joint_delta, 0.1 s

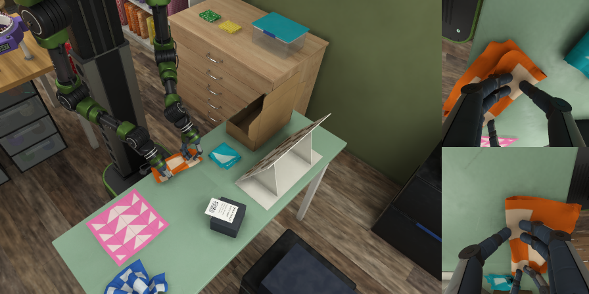R joints -15 -14 99 -5 -39 -155, 454 -101 21, 11 23 -97, -99 7 -10, 12, tips 0 -15 146, 12 14 146, -12 14 147. L joints -32 -10 96 -39 -54 -104, 454 46 21, 20 -18 -96, 90 43 11, 11, tips 0 15 146, 12 -13 146, -12 -14 146. Torso joints 723. Base. Camera 1192 -524 1204, -45 46 -77, 70 71 2

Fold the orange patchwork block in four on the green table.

R511507491530505462501t500500500i500501501m500501500 L480493503482471539503t500500500i500492502m500500500 B500500500
